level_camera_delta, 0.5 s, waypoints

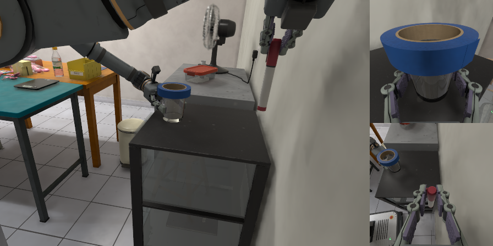R 163 32 431, 16 62 77, 98 0 -20, 18. L -23 284 757, 61 18 -77, -78 0 -62, 75. Camera 329, 2 41 91, 100 -6 0

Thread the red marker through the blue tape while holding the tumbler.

R500500500500500500482 L504488494500500499491
